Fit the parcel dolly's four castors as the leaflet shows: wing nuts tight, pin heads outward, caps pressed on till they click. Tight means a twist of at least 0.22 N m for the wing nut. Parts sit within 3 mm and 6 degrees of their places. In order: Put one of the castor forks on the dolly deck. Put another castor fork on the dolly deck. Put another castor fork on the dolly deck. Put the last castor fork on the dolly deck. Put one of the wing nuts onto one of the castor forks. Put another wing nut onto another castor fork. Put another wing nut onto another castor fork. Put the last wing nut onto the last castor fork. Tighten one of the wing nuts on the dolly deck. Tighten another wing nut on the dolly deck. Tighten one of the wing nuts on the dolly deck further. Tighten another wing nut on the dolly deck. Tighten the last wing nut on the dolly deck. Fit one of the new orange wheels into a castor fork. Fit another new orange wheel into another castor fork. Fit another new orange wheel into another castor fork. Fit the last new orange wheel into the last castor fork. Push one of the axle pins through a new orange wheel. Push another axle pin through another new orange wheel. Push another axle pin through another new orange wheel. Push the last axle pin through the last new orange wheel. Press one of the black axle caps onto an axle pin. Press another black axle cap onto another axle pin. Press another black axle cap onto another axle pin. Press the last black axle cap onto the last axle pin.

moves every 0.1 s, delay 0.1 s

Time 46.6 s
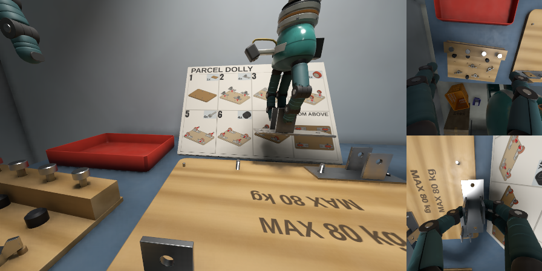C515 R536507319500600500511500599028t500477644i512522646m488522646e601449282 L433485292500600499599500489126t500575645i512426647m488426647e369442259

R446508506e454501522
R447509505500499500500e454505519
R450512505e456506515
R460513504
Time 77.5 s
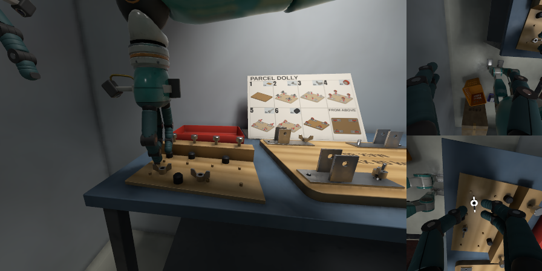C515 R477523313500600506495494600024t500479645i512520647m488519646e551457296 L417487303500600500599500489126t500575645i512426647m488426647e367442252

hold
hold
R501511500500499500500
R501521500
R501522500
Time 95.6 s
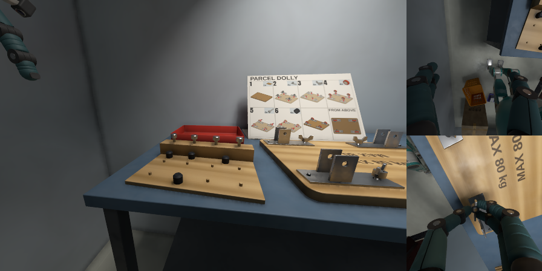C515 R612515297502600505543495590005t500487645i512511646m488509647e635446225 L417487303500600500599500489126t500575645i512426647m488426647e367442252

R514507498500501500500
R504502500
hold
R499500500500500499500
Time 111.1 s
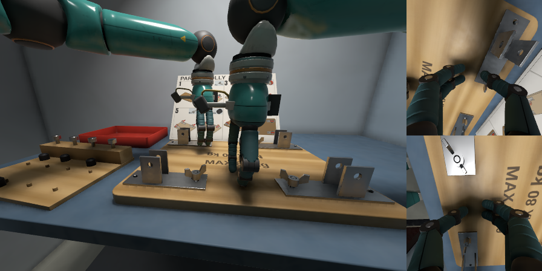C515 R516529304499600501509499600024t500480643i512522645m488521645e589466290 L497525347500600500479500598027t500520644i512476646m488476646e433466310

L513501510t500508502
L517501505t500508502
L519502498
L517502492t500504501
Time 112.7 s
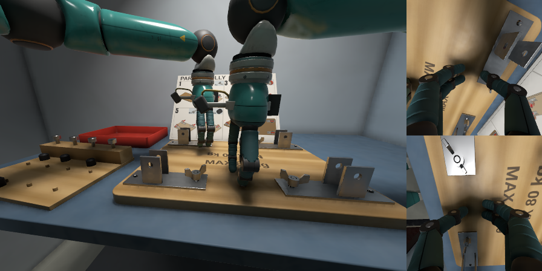C515 R516529304499600501509499600024t500480643i512522645m488521645e589466290 L497525345500600500479500598026t500519644i512476646m488476646e432467310

Lt500506501
Lt500507501
L501501504
L503501511t500506501
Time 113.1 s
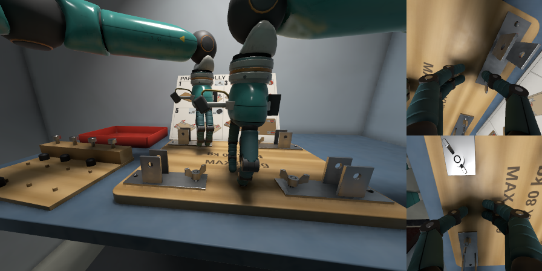C515 R516529304499600502509499600024t500480643i512522645m488521645e589466290 L496525346500600500479500598030t500523644i512476646m488476646e432467310

L506501514
L510501512t500505502
L514501508t500505502
L517501503
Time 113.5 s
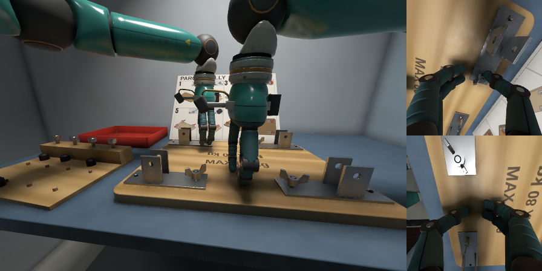C515 R516529304499600502509498600024t500480643i512523645m488521645e589466290 L499525350500600500479500598033t500526645i512476646m488476646e436467311

L517501496
L515501490t500499500
L510501486t500496499
L505501483t500493499
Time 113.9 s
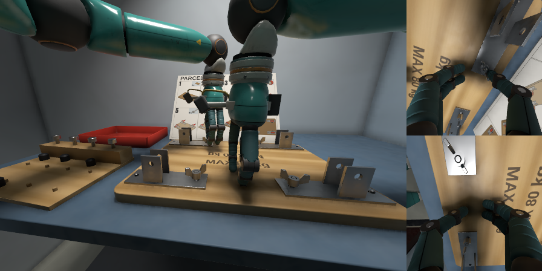C515 R516529304500600502510498600024t500480643i512523645m488521645e589466290 L504525350500600501478499598041t500534647i512476646m488476646e442467311

L498501483t500490498
L491502485t500488498
L486502490t500489498
L484501496t500492498
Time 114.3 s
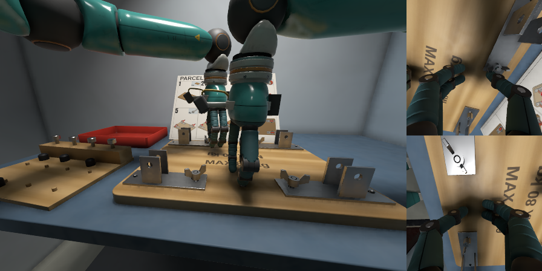C515 R516529304499600501509499600024t500480643i512522645m488521645e589466290 L504525343500600501479499598036t500529646i512476646m488476646e438467311

L484501502
L486501508
L489501513t500502500
L495502515t500504501
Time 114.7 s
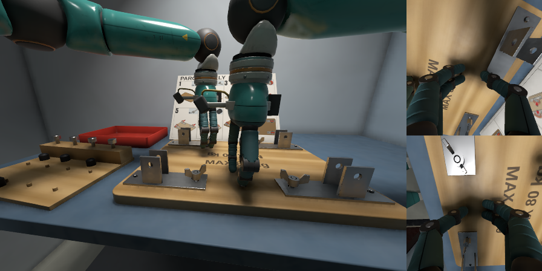C515 R516529304499600501509499600024t500480643i512522645m488521645e589466290 L498525343500600501479500598026t500519644i512476646m488476646e432467310

L501502515t500505502
L507501514t500506502
L513501512500496500500t500507502
L518501508500489500500t500508502
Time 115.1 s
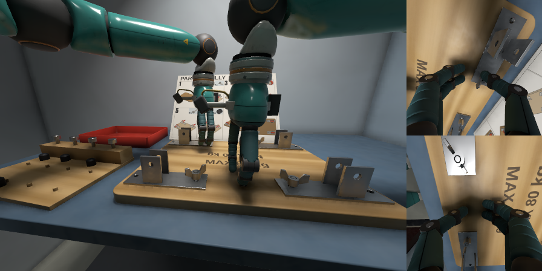C515 R516529304499600502509498600024t500480643i512523645m488521645e589466290 L498525349500600500479500598027t500520644i512476646m488476646e435467311

L521501502500485500500t500508502
L521502496500484499500t500507502
L519503491500484499500
L514503487500484499500
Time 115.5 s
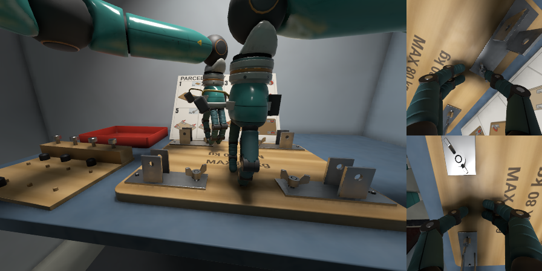C515 R516529304500600502510498600024t500480643i512523645m488521645e589466290 L504525351500600500459500591036t500529646i512476646m488476646e443467311

L509504485499483499500t500496499
L502504484498483499500t500490499
L495505485498483500500t500484498e491499501
L490507489498483500500t500481498
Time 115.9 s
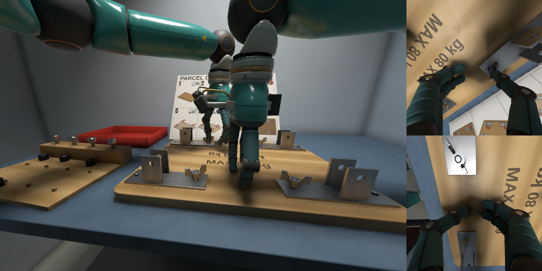C515 R516529303499600501509499600024t500479643i512522645m488520645e589466290 L507524347500600502438498578048t500540647i512476646m488476646e443466310

L487508496497482500500t500480497
L485508500496482500500t500480497
L487508504496481500500t500483497
L490508509497481500500t500488497
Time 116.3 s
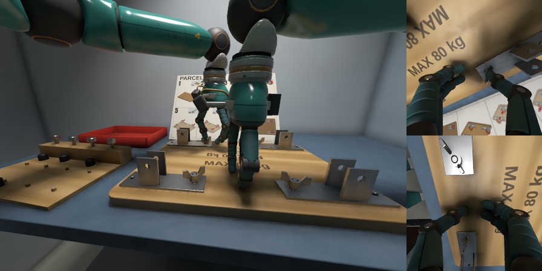C515 R515529303499600500509500600026t500477644i512522645m488519645e589466290 L504524347500600503421498561034t500527646i512476646m488476646e439465311

R502509501500500499500i500502501 L493507507497485500500
Rt500499501 L497506501498492499500t500499500
Lt500504502
L499505497t500507503
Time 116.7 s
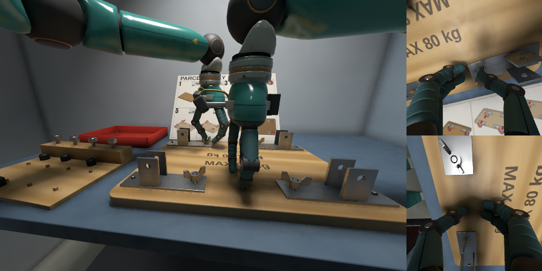C515 R516529303499600500509500600026t500477644i512522645m488519645e589466290 L501524351500600501411499545021t500514642i512476646m488476646e439466311

L499505497499499500500t500509503
Lt500511503
Lt500512503
Lt500513504
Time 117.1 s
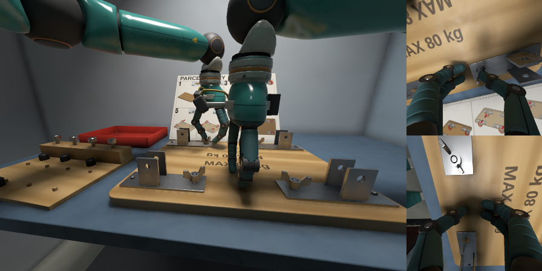C515 R515529303499600500509500600026t500477644i512522645m488519645e589466290 L502524350500600501410500544023t500516643i512476646m488476646e439466311

Lt500514504
Lt500515504
Lt500516504
R502503501500501499500
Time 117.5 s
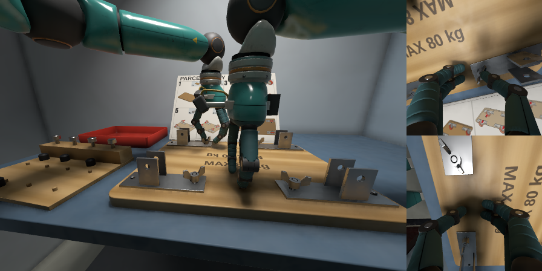C515 R515529303499600500509500600026t500477644i512522645m488519645e589466290 L502525350500600501410499544032t500524645i512476646m488476646e439466311

R502491501500502500500e501490499 Lt500498499
R506482506500508500500 Lt500493498
R512480513500518500500t500498501i500502501m500503500
R518487519500525500500
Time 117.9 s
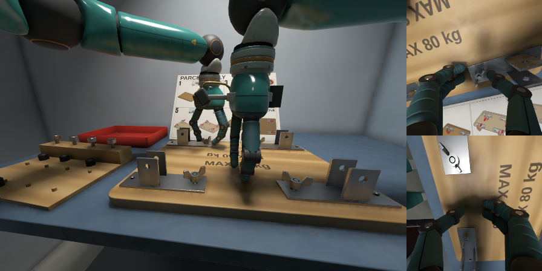C515 R517526304500600500515500599030t500476645i512523646m488523647e590463289 L501526350500600501410500544037t500530646i512476646m488476646e439466310

R521494523500527500500m500501500
R523499525500528500500 Lt500499500
R522502525500528500500
R520504523500525500500
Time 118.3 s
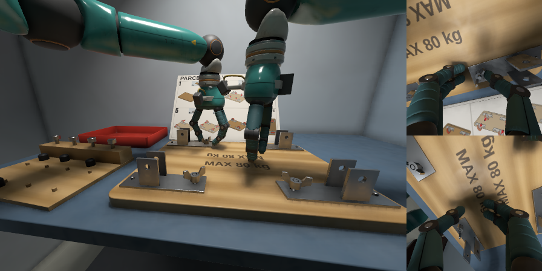C515 R525522314500600500552500585033t500475645i512524647m488525647e595461287 L501526350500600500410500544033t500526645i512476646m488476646e439466310

R517504519501521500500
R511509512501514500500
R505518505
R501521501e499507501
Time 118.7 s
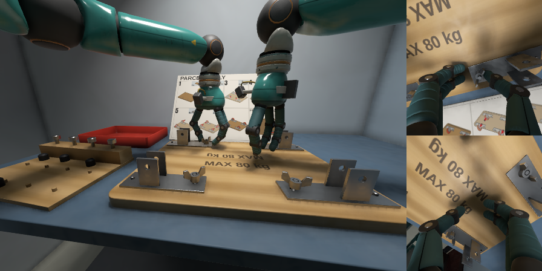C515 R533524322500600500576500565033t500474645i512524647m488525647e598463285 L501526350500600500410500544033t500526645i512476646m488476646e439466310

R499517500
R499511500 L499493499500501500500
L499481497500504500500
L498476487499512500500
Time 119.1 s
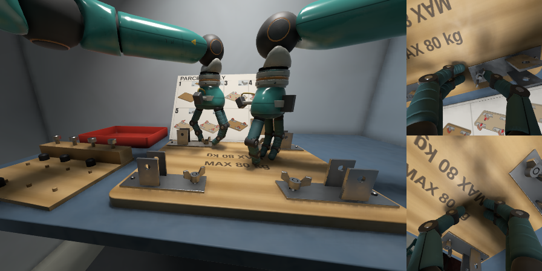C515 R533529323500600501577500564033t500475645i512525647m488525646e598465286 L501525350500600501410500545033t500526645i512476646m488476646e438466311

L495481471499522500500
L492487459500528500500
Rt500500501 L492492454500530500500
L492495453499531500500
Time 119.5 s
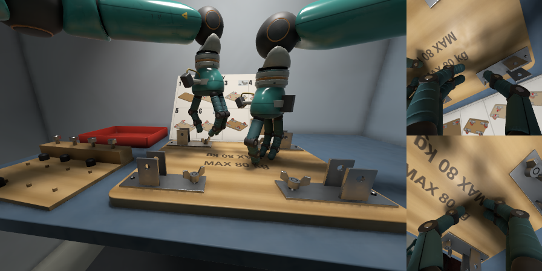C515 R533529323500600501577500564033t500475645i512524646m488525646e597465286 L499516338500600501427500568033t500526645i512476646m488476646e431461310

Rm500500501 L492497453499531501500
L492498453499530501500
Rt500499501 L492499453499530500500
L493500459499527500500
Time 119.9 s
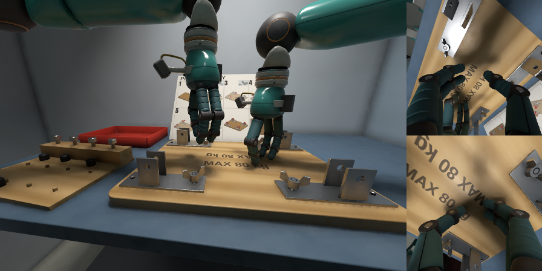C515 R533529323499600501577500564033t500475645i512525646m488525646e597465286 L496514316500600501466499594033t500526645i512476646m488476646e423461309

L494501468499522500500
L497501480499514500500
L499500492
Rm500500501 L500500499
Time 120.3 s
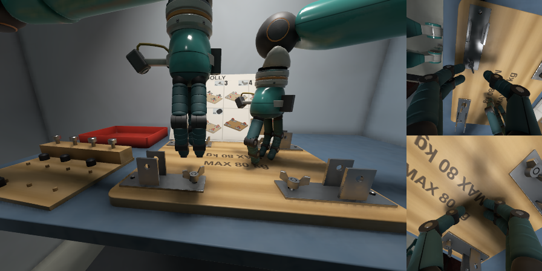C515 R532529323499600501577500564032t500475645i512525647m488525646e597465286 L493514302500600500499500600033t500526645i512476646m488476646e420461308

hold
Rt500499501
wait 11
Rt500499502m500501502
hold
hold
Rt500498501m500501501
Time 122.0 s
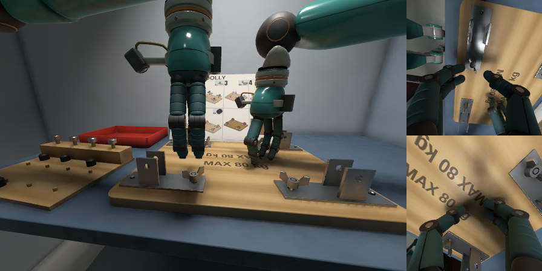C515 R532529323499600501577500564032t500475646i512525647m488524647e597465286 L493514301500600500499500600033t500526645i512476646m488476646e420461308

hold
hold
Rt500498500
hold
hold
Rm500502501
hold
Rm500503501
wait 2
Rt500499501
Rm500503501
hold
R502510499i500499500
Rm500503501
Rm500504501
hold
Rt500500501
hold
Rt500499500
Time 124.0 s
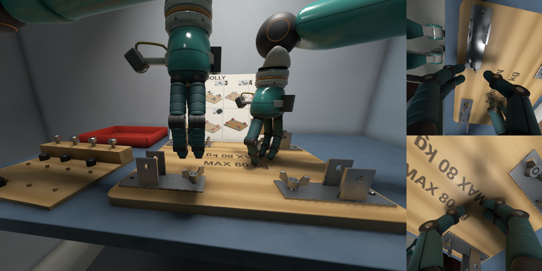C515 R533529323499600501577500564033t500474645i512524647m488524646e598465286 L493514301500600500499500600033t500526645i512476646m488476646e420461308

hold
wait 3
L499508496
Rt500500501 L497515492
L496519492e496507499
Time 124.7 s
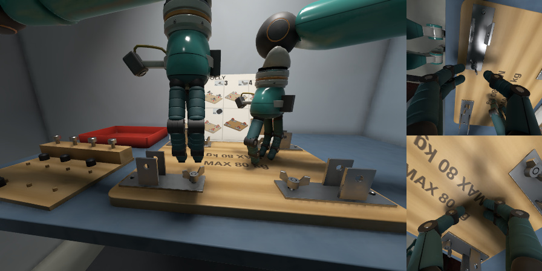C515 R533529323500600501577500564033t500474645i512524646m488524646e598465286 L493516300500600500499500600033t500526645i512476646m488476646e420462308

Rm500504502 L497520495e497507500
L499517498
L500514500
L507507502
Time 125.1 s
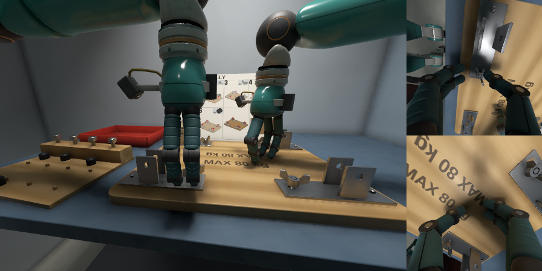C515 R533529323499600501577500564032t500475645i512524647m488525646e598464286 L492523298500600500499500600033t500526645i512476646m488476646e419465308

L513503501
L515500497
Rt500499502 L513500492
L509501488
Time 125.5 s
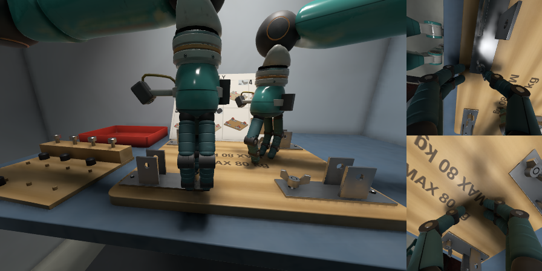C515 R533529323500600501577500564032t500475645i512524647m488525646e598464286 L496525297500600500499500600034t500527646i512476646m488476646e423466309

L505501485
Rt500498501 L499500484
Rt500497501 L493500486t500496499
L487501491t500495499
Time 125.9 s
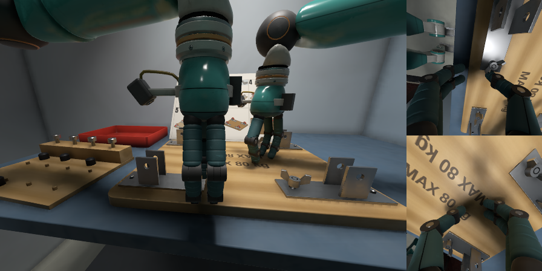C515 R532529323499600501576500565032t500475646i512524647m488525647e598464286 L498525291500600500499500600036t500529646i512476646m488476646e427466310

L484501496t500494499
L484501502
Rt500498500 L485501508t500497500
L488501513
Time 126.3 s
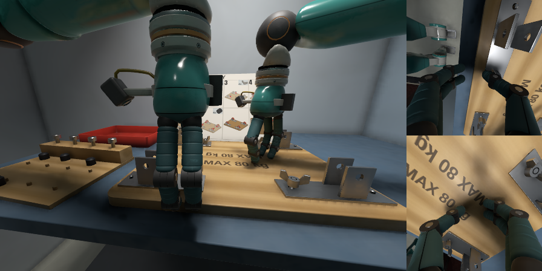C515 R532529323499600501577500564032t500475646i512524647m488524647e598465286 L492525289500600500499500600029t500522645i512476646m488476646e421466309

L493501516t500502500
Ri500501500 L500501517t500504501
Rt500498501 L506501516t500505501
L512501512t500507502
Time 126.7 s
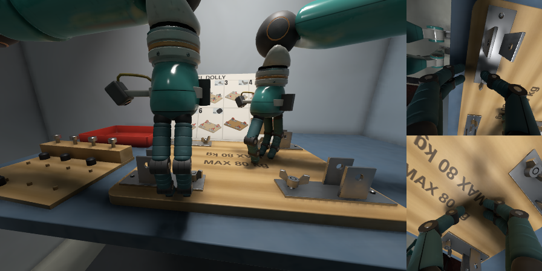C515 R533529323500600501577500564032t500474645i512524647m488524646e598464286 L490525295500600500499500600027t500520644i512476646m488476646e417466307

L516501508t500508502
L518501502t500508502
L518501495t500505501
L514501490
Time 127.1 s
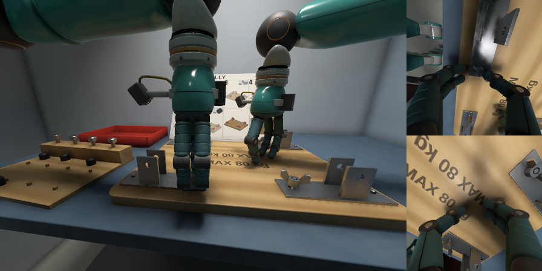C515 R533529323500600501577500564032t500475645i512524647m488525646e598464286 L495525297500600500499500600035t500528646i512476646m488476646e422467309

L509501486
L502500484t500498499e505497500
L497500485t500496499
L491501488t500493499
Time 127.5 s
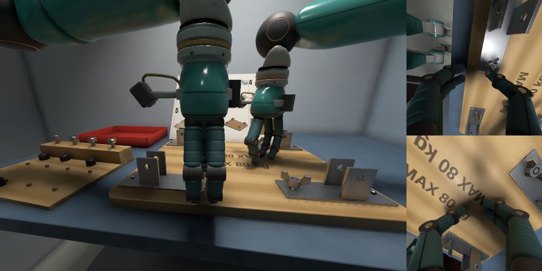C515 R533529323500600501576500564032t500475645i512524647m488525647e597465286 L498526292500600500499500600040t500533647i512476646m488476646e426468309

L486502490t500492499
L482502497t500492499
L483501504
L486501510
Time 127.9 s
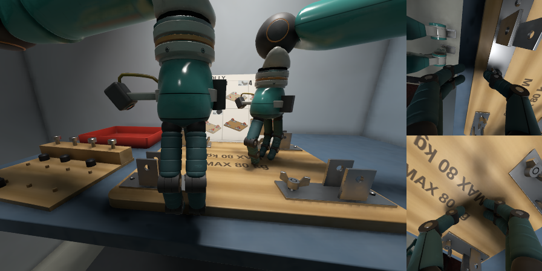C515 R533529323500600501577500564033t500474645i512524647m488524646e597465286 L493526289500600500499500600031t500524645i512476646m488476646e422467309

Rm500505502 L490501514
L496501516t500502500
L502501517t500504500
Rt500497502 L508501514t500505501
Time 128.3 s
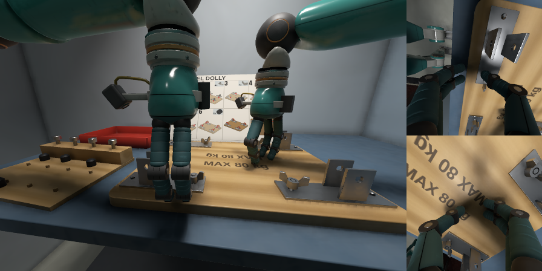C515 R533529323500600501577500564033t500474645i512524647m488524646e597465286 L489526294500600500499500600027t500520644i512476646m488476646e417467307

L512501511t500506501
L510501507t500507502
Lt500507502
hold
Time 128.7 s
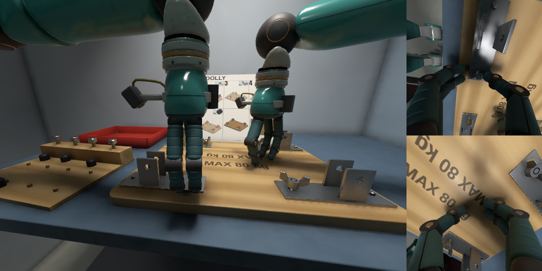C515 R533529323500600501577500564032t500475646i512524647m488525647e597465286 L492526298500600500499500600032t500525645i512476646m488476646e419467308

Rt500496501m500504501
hold
Rt500495501
hold
Rm500503501 L506500500t500501500
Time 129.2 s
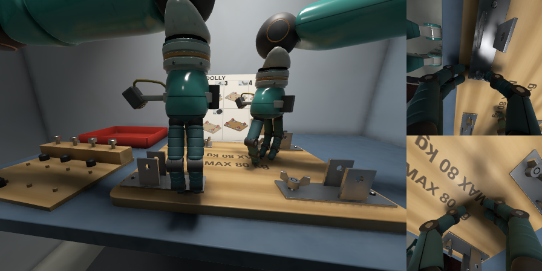C515 R533529323500600501577500564032t500475645i512524647m488525646e597465286 L493526298500600500499500600035t500528646i512476646m488476646e420468308

L512501499t500500501
L514501495t500499500
Rt500494502m500502502 L513501490
L508500487t500497499
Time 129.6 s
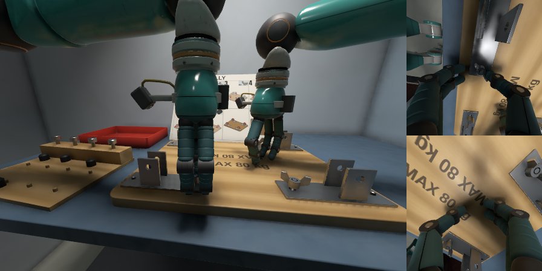C515 R533529323500600501577500564032t500475645i512524647m488525646e598465286 L496526297500600500499500600036t500529647i512476646m488476646e424468309

L503500484t500496499
L497501484t500495499
R500510498 L491501487t500494498
Rt500494501 L486501492t500493498
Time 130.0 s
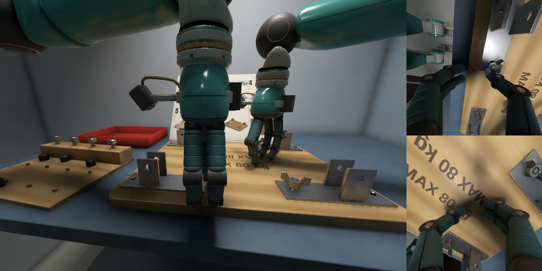C515 R533529323500600501576500564033t500474646i512525647m488524647e597465286 L498526291500600500499500600037t500530646i512476646m488476646e426468309

L483501497e484495497
Rt500495501 L483501503t500495499
L485501509
L490501513t500500501
